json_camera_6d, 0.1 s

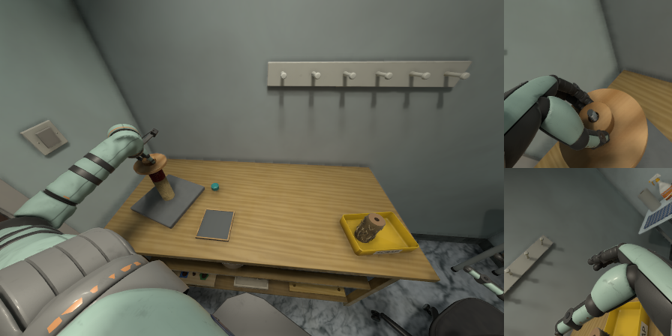R 464 189 328, -24 -73 65, 97 -14 19, 81, tips 13 -10 103, 18 89 104, 3 90 105. L -416 -33 673, 17 48 86, 90 28 -33, 39, tips 13 -14 104, 18 -65 105, 3 -66 105. Base. Head 33 40. Camera 678, -2 -74 -67
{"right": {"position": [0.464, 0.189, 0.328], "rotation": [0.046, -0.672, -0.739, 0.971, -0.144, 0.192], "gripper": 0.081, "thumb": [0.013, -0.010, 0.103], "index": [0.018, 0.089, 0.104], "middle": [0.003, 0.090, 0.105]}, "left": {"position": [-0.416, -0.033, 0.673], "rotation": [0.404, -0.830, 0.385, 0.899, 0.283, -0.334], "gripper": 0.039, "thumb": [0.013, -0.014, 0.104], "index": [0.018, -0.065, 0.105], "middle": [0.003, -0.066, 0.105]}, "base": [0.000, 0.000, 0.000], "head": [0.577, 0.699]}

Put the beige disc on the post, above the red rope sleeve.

{"right": {"position": [0.464, 0.189, 0.328], "rotation": [0.047, -0.672, -0.739, 0.971, -0.144, 0.192], "gripper": 0.081, "thumb": [0.013, -0.010, 0.103], "index": [0.018, 0.089, 0.104], "middle": [0.003, 0.090, 0.105]}, "left": {"position": [-0.416, -0.031, 0.675], "rotation": [0.404, -0.830, 0.385, 0.899, 0.283, -0.334], "gripper": 0.024, "thumb": [0.015, -0.035, 0.099], "index": [0.017, -0.053, 0.103], "middle": [0.004, -0.059, 0.103]}, "base": [0.000, 0.000, 0.000], "head": [0.575, 0.699]}
